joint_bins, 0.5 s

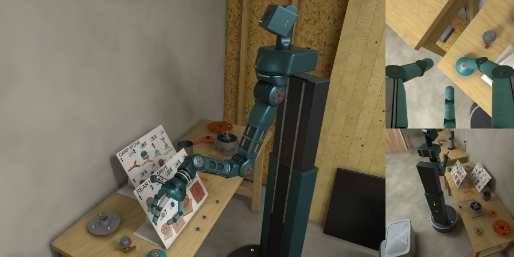R joints -3 16 103 32 -52 132, 635 86 258, 60 9 -80, -60 -61 -52, 65, tips 0 -41 152, 36 21 152, -35 20 152. Torso joints 813. Base. Camera 881 872 996, -40 -81 -42, -89 46 -2

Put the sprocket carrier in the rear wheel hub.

128 128 129 128 128 128 113 128 128 128 128 128 128 128 128 128 128 236 113 71
